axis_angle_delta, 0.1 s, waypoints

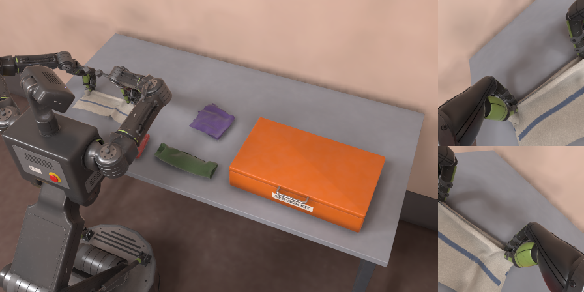R 544 74 39, -13 4 -99, 99 10 -13, 0, tips 15 38 125, 21 52 126, 5 51 125, -13 47 122, -28 49 109. L 543 276 38, -12 -6 -99, -99 6 11, 0, tips 15 -38 125, 21 -52 126, 4 -52 126, -12 -47 122, -28 -49 110. Base. Camera -788 -1031 1562, 60 30 -74, 42 -91 -2

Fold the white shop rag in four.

right position: 2.0 -0.1 -1.3; rotation: -0.05 0.99 0.12 0.3; thumb: 0.2 2.0 -0.8; index: -0.1 -1.3 -0.5; middle: -0.1 -0.4 -0.2; ring: 0.0 0.0 0.0; little: 0.0 0.0 0.0
left position: 2.0 0.1 -1.4; rotation: 0.36 0.93 0.00 0.5; thumb: 0.2 -2.2 -0.9; index: -0.1 1.3 -0.5; middle: 0.1 0.6 -0.3; ring: 0.0 0.0 0.0; little: 0.0 0.0 0.0
base: 0.0 0.1 0.0
